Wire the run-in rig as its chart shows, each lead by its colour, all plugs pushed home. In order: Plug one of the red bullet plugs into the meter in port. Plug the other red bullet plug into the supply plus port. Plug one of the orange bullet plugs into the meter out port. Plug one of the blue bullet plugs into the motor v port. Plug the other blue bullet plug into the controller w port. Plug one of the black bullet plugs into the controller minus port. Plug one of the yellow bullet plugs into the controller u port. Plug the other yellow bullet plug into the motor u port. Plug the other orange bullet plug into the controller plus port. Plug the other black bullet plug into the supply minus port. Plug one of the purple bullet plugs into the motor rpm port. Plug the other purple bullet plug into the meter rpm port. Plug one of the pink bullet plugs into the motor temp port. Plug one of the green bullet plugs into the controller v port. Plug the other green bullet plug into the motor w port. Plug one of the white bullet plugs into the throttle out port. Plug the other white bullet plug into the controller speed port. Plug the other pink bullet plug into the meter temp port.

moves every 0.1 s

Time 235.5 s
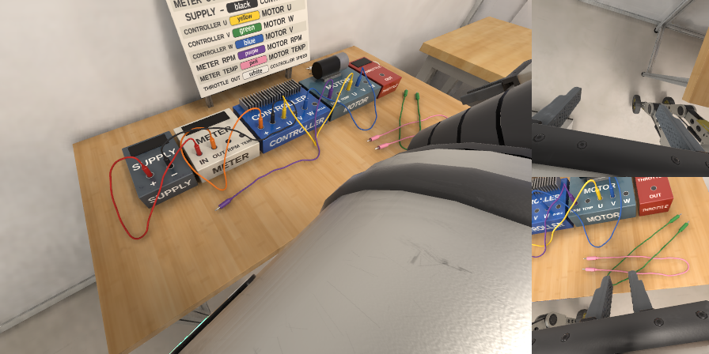C555 R618582360463579549579499561025e607555271 L376573204489598516583500556110e412557137 E457554

B500500449
B500500462
R499500500 B500500477
R499500501 L500500499
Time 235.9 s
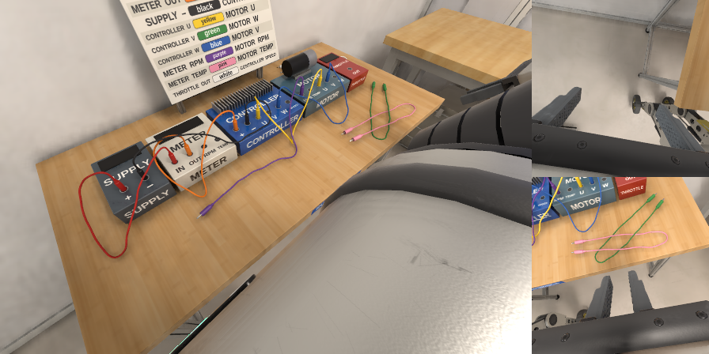C555 R618582360463579549579499561025e608555269 L376573203489598516583500556110e410557139 E457554

R498500501
R499500501 L500500499
hold
hold
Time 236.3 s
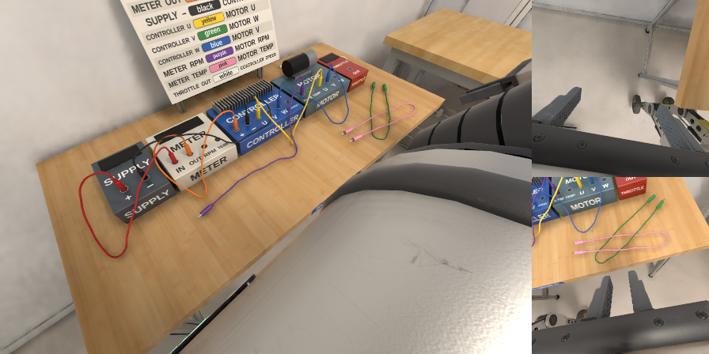C555 R617582360463579549579499561025e608555269 L376573203489598517583500556110e410557139 E457554

R491502497498502499500
R480504494496505497500
R468506490493508495500
R459507487491510494500
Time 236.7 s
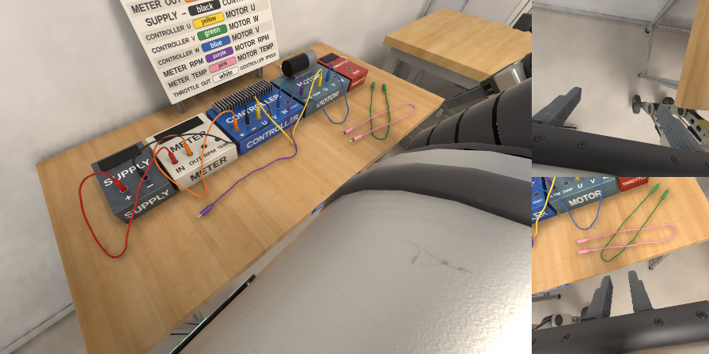C555 R610584358470583547583499555025e608555264 L376573203489598517583500556110e410557139 E457554

R453509485489512494500e501494487
R451509484489513495500e502492495
R450509484488513495500e503491505
R449509483488512495500
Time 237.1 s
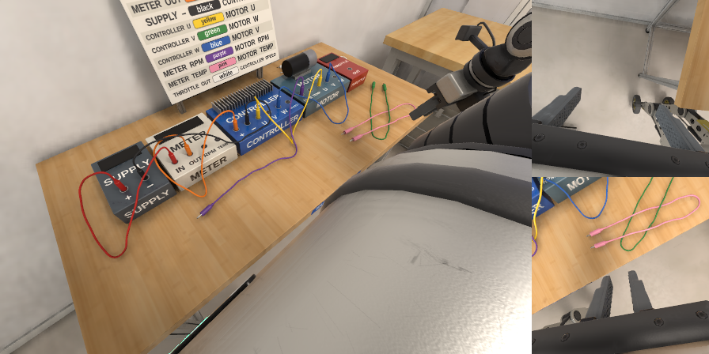C555 R586588350487593535593499537025e609552262 L376573203489598516583500556110e410557140 E457554

R449508483488512496500
R449509483487513497500e503489532
R449508483487513498500e499492541
R448508483487513498500e496492547
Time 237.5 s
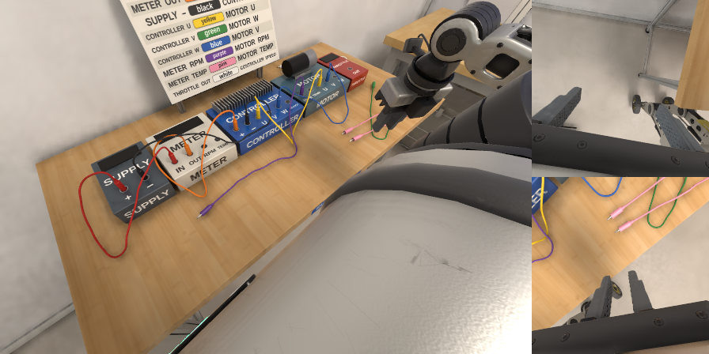C555 R567591344496598520598499522025e610547274 L376573203489598516583500556110e410557139 E457554

R448508483487513499500
R448508483487512499500
R448508482486512500500
R447507482486513500500
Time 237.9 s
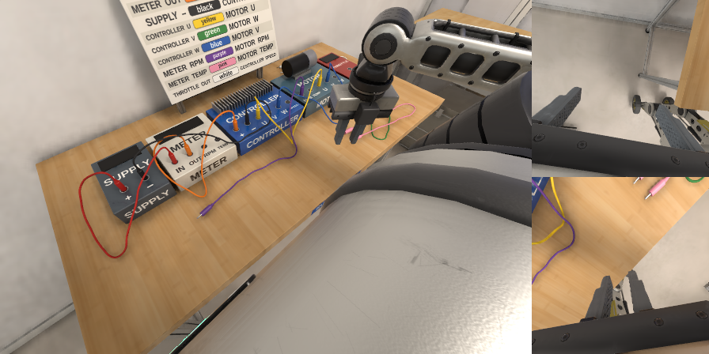C555 R545595336501600502600499504025e605541297 L376573203489598517583500556110e410557139 E457554

R447507483487513501500
R446507483487513502500
R446507483487513503500
R445506483487513503500
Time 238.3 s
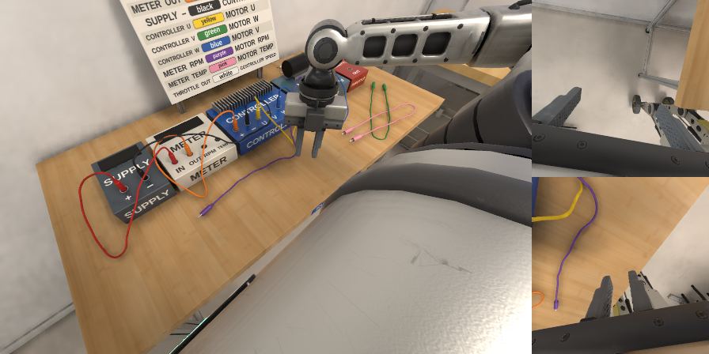C555 R522598329498598482599499485025e591533319 L376573203489598516583500556110e410557139 E457554

R445506483487513504500
R445507484487513504500e458488530
R448508485487514505500e461491524
R451509487488514506500e464496519
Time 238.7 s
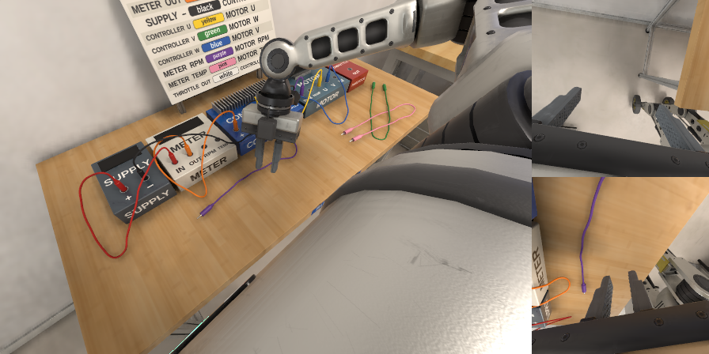C555 R499601322490593465594498467025e573529333 L376573203489598516583500556110e410557139 E457554

R455511488489513507500
R459513490489512507500
R463515491490512507500
R466515493490512507500
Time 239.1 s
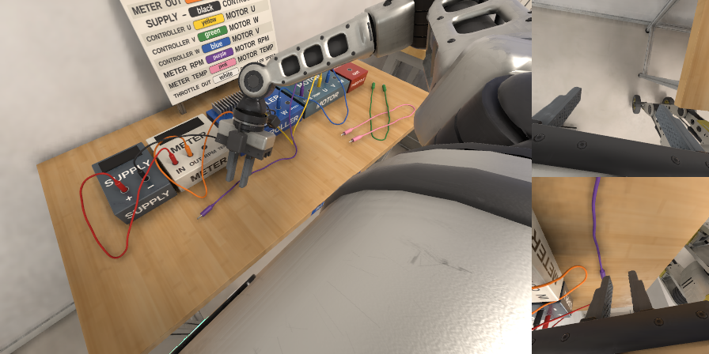C555 R480609316474584452586499450025e561532338 L376574203489598516583500556110e410557139 E457554

R469515494491512508500
R472515496492511508500
R478512497494509506500
R485509499496507504500
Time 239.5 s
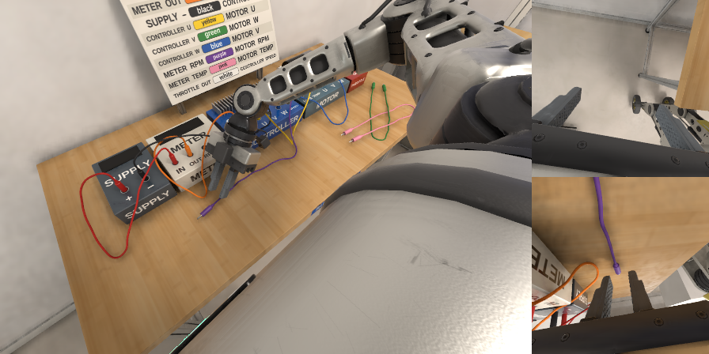C555 R470614313461576448579499439025e555538340 L376574203489598517583500556110e410557139 E457554

R492504500498504503500
hold
R500500501
hold
R499501499
